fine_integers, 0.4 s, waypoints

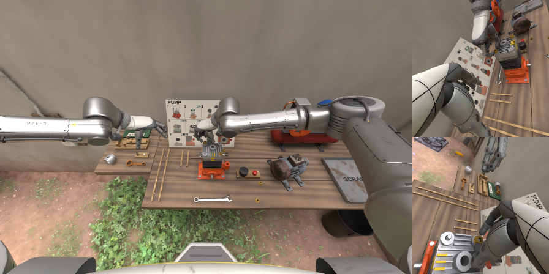R 589 3 220, -5 -8 -100, 41 90 -10, 9, tips 17 33 122, 18 70 124, 7 47 70, -11 45 62. L 548 234 280, 0 0 -100, -62 79 0, 104, tips 9 10 133, 25 -111 135, 7 -113 136, -11 -113 132. Base. Head 0 49. Camera 134 1 781, 66 0 -75, 0 -100 0
58887,343,22046,-6631,-30379,1443,932,1685,3326,12195,1776,7018,12409,669,4738,6986,-1059,4534,6233,54825,23445,27987,-10273,29665,-2,10370,875,1006,13304,2467,-11119,13526,669,-11270,13559,-1129,-11296,13156,0,0,0,9,8499

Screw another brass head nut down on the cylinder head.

59134,601,22173,5008,-30393,1010,1036,1701,3223,12197,1756,7042,12404,669,4686,7881,-1058,4395,7029,54819,23533,27956,-10274,29669,-9,10313,922,955,13308,2467,-11220,13518,662,-11260,13578,-1125,-11315,13151,-4,-4,-2,15,8498
